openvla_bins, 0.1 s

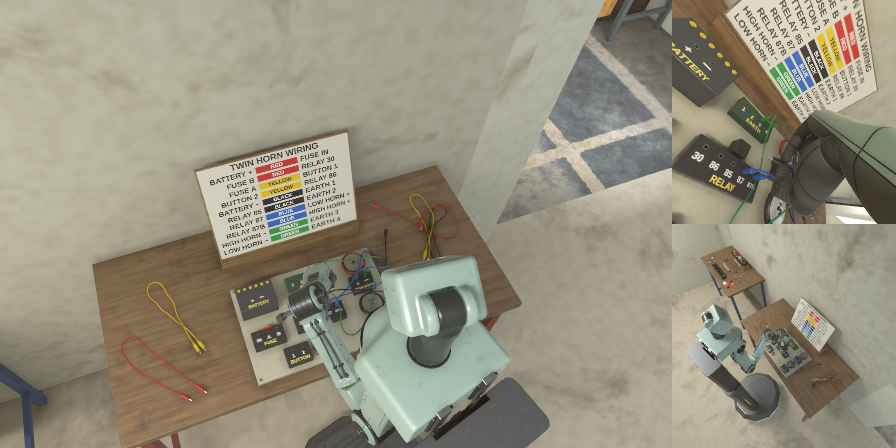R -25 202 1597, 39 45 80, -18 -82 55, 0, tips 23 43 129, 25 66 130, 8 54 76, -13 51 67. Base. Camera 1574, 3 -56 -83

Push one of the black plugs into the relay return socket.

124 135 133 130 135 120 0 128 128 128 128 128 128 128 128 128 128 128 128 128 128 128
